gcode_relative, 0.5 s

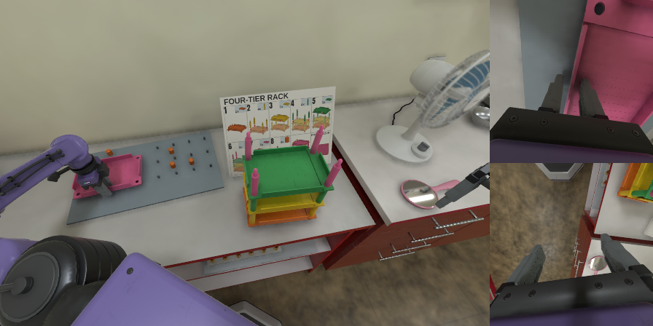R 400 -234 372, 0 0 -100, 56 83 0, 94. L 263 659 40, 0 0 -100, 73 68 0, 30. Base. Head 27 51. Camera 118 34 692, 56 28 -78, 45 -89 0

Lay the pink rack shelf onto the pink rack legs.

T2 G91 G1 X2.1 Y-3.3 Z17.6 A0.0 B0.0 C0.0 S0.0
